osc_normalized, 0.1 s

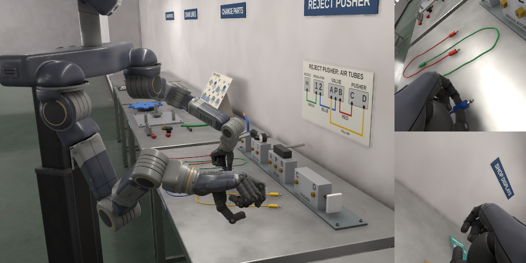R 591 -281 228, 61 0 -79, 75 31 58, 14, tips 17 26 106, 17 67 107, 6 44 75, -10 40 66, -22 39 59. L 281 488 19, 3 -1 -100, 68 -73 3, 0, tips 17 -36 105, 19 -57 108, 6 -44 67, -10 -40 60, -21 -40 54. Base. Camera 802 -1098 631, -36 90 -25, 93 36 -4

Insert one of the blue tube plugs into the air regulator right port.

[0.000, 0.000, 0.000, 0.000, 0.000, 0.000, 0.70, 0.000, 0.000, 0.000, 0.000, 0.000, 0.000, 0.000, 0.000, 0.000, 0.000, 0.000, 0.000, 0.000, 0.000, 0.000, -0.002, 0.102, 0.057, -0.015, -0.084, -0.039, 1.00, 0.000, 0.000, 0.000, 0.000, 0.001, -0.006, 0.000, 0.000, -0.011, 0.001, -0.005, -0.010, -0.002, -0.005, -0.007, 0.000, 0.000, 0.000]
